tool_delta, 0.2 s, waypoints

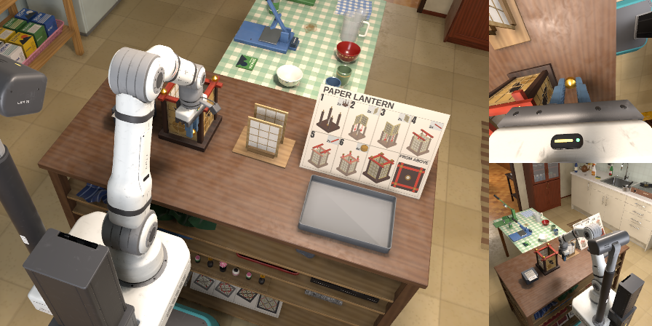R -96 1097 1050, 0 100 0, -46 0 -89, 20. Base. Camera 1282, 5 76 64, 100 -6 0

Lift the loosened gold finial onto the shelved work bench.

R506523573499500609480 B500500500
